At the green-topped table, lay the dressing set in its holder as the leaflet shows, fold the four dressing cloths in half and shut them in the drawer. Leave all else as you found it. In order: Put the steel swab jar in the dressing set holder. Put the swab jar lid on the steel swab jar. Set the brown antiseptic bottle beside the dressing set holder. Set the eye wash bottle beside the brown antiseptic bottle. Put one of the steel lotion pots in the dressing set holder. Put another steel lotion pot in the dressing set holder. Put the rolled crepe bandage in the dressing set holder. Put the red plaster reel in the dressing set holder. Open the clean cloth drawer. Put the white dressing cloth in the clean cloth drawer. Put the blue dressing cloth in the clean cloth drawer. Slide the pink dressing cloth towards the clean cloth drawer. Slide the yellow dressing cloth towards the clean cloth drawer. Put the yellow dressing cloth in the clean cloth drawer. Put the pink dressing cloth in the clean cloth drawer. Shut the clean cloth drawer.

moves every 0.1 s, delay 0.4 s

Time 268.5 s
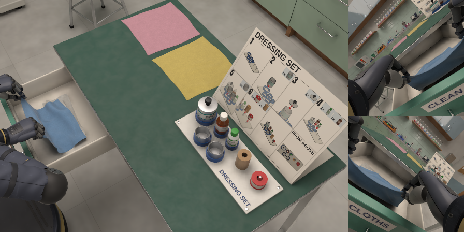C555 R383773424533591526571458557000t514540624i519552626m506545563r490543556l478542551e417730353 L356773464537591521420542457000t513462625i517448626m506455563r490457556l478458551e278711508

hold
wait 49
R502500501499500501500 L502500501499500500500
R505500503 L504501502499500501500
R509501505498500503500 L507502504499500503500
R512502507497500504500 L510503506498500505500
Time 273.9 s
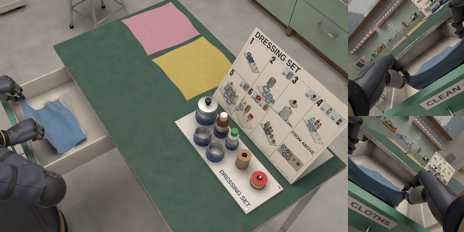C555 R382774423533591527571458557000t514540624i519552626m506545563r490543556l478542551e416731352 L356774464537591521420542457000t513462625i517448626m506455563r490457556l478458551e278711508

R515502510496500505500 L512503507497500506500
R516503511496500505500 L513503508497500506500
R516503510496500506500e508488500 L514503509497500506500
R516502510496500506500 L514504509496500506500
R517502511496500506500 L514504508496500507500e513490503
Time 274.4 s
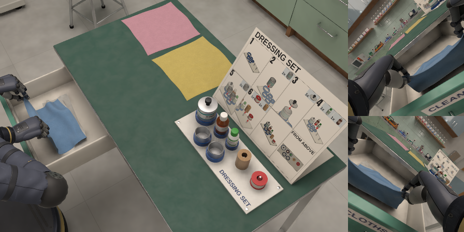C555 R386775426528593523573464558000t514540624i519552626m506545563r490543556l478542551e418729351 L359775466532593518418537456000t513462625i517448626m506455563r490457556l478458551e280710508

R516504510495500506500 L513505508497500507500e514490503
R515506509495500506500 L513506508497500507500
R513508509495500507500 L512508508496500508500
R512509508494500508500 L511509507495500509500
R512510508494500508500 L511511507495500509500
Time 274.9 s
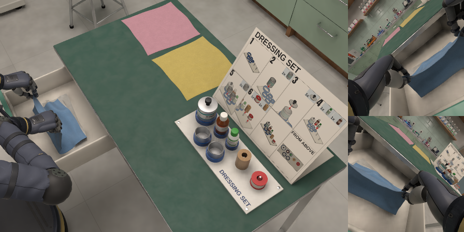C555 R395776432518597515576477561000t514540624i519552626m506545563r490543556l478542551e422723351 L366777470521597511415524454000t513462625i517448626m506455563r490457556l478458551e285706510

R511511507494500508500 L511511506496500508500
R510511507494500507500 L510511506496500508500
R509511506495500507500 L509511506496500509500
R508512505495500507500e502496505 L507511505496500509500
R507512503495500507500e502496506 L506511504496500508500
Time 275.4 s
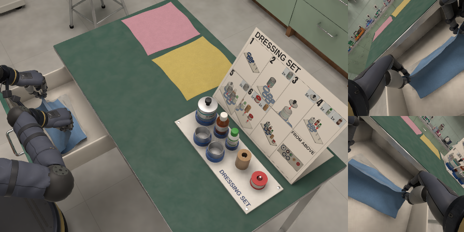C555 R401782436505600503578494562000t513540624i519552626m506545563r490543556l478542551e424720352 L372783474505600503412506452000t513462625i517448626m506455563r490457556l478458551e292702511

R505512503495500507500 L505511503496500507500e514496498
R504511503495500506500 L504511502496500507500e514495498
R503509502496500505500 L503509503497500506500
R502506501497500504500 L502506502498500504500
R501504501498500503500 L501504501499500502500
